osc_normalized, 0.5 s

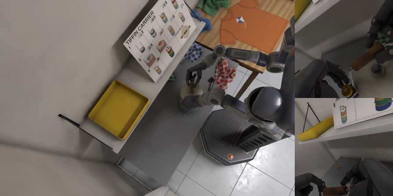R 403 107 301, -31 85 -44, 94 34 0, 9, tips 15 29 124, 15 64 125, 6 43 74, -10 40 66, -21 39 60. L 353 197 254, 0 0 -100, -91 -42 0, 28, tips 15 -25 124, 24 -69 125, 6 -68 126, -10 -39 64, -22 -40 59. Base. Camera 207 579 1484, 29 -21 -93, -82 -55 -13

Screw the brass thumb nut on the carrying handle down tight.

[0.001, -0.003, 0.000, 0.000, 0.000, 0.000, 0.85, 0.000, 0.000, 0.000, 0.000, 0.000, 0.000, 0.000, 0.000, 0.000, 0.000, 0.000, 0.000, 0.000, 0.000, 0.000, 0.005, -0.003, 0.002, -0.002, 0.005, 0.996, 0.40, 0.000, 0.000, 0.000, 0.000, 0.000, 0.000, 0.000, 0.000, 0.000, 0.000, -0.003, 0.007, 0.000, 0.000, 0.000, 0.000, 0.000, 0.000]
